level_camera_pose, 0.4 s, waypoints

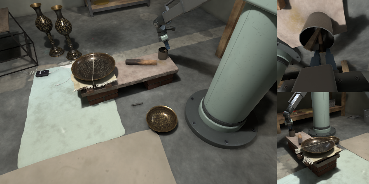R 225 777 1185, 39 92 -6, -9 11 99, 18. Camera 1036, -1 74 67, 100 2 0
R556694546539592494491511599018

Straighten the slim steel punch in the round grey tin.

R556693546542591492493512599000
